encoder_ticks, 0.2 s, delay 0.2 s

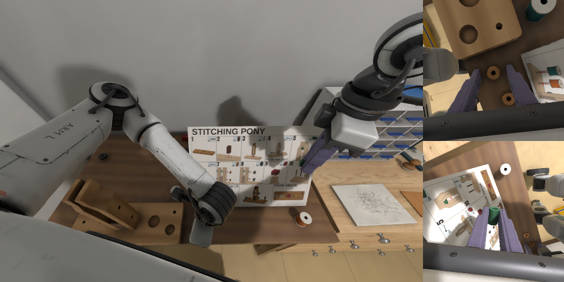R joints 117 41 -105 111 -70 86 -9, 409 -162 251, 1 0 -100, -97 24 -1, 18. L joints 85 14 -118 123 -104 83 26, 251 104 15, -1 26 -97, 100 6 0, 50. Torso joints 390. Base. Head 15 47. Camera 147 21 559, 66 18 -73, 26 -97 0
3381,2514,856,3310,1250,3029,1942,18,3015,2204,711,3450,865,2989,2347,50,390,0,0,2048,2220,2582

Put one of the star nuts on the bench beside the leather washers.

3381,2512,856,3310,1250,3029,1943,0,3060,2250,749,3494,909,3005,2340,50,390,0,0,2048,2219,2582
